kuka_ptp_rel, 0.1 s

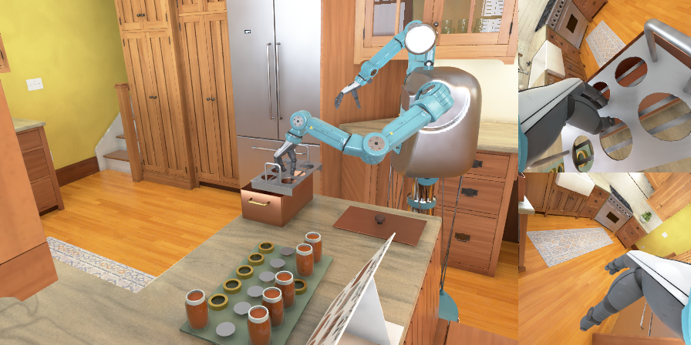R joints 11 137 -29 135 82 -17 50, 349 -398 294, 0 0 -100, 100 0 0, 96, tips 15 -12 123, 21 106 124, 4 106 125. L joints 54 34 -27 75 41 -92 3, 563 351 185, -24 11 -96, -96 13 26, 4, tips 15 -36 124, 24 -56 125, 6 -54 124. Torso joints 455. Base. Camera 338 1749 735, 22 -91 -36, -97 -22 -5

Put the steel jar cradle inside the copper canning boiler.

R: PTP_REL {A1 0.06, A2 0.03, A3 -0.02, A4 0.07, A5 -0.06, A6 -0.02, A7 0.07}
L: PTP_REL {A1 2.16, A2 -2.91, A3 -1.23, A4 -4.32, A5 -1.46, A6 1.35, A7 0.23}
L: GRIP(0.0)
